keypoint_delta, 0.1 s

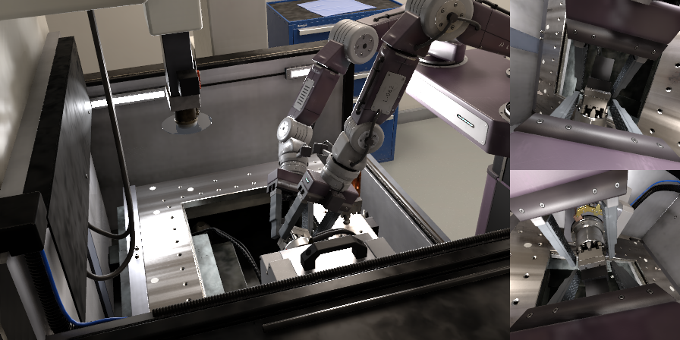R 38 721 897, -9 53 -84, -84 -49 -22, 68. L 56 701 872, -48 87 -9, 84 49 22, 68. Camera 1728, -3 52 85, 100 6 0

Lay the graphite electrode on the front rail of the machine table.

R501500500465481491533520509 L500500501468480490535520507
